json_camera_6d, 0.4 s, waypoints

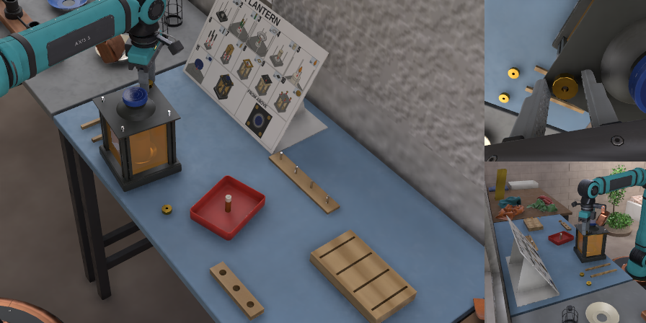R -228 -191 1729, -4 71 70, -24 68 -70, 34. Base. Camera 2105, 4 -71 -70
{"arm": {"position": [-0.228, -0.191, 1.729], "rotation": [0.971, 0.194, -0.141, -0.236, 0.677, -0.697], "gripper": 0.034}, "base": [0.000, 0.000, 0.000]}

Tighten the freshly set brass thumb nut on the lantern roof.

{"arm": {"position": [-0.227, -0.190, 1.729], "rotation": [0.970, 0.195, -0.142, -0.238, 0.677, -0.697], "gripper": 0.000}, "base": [0.000, 0.000, 0.000]}
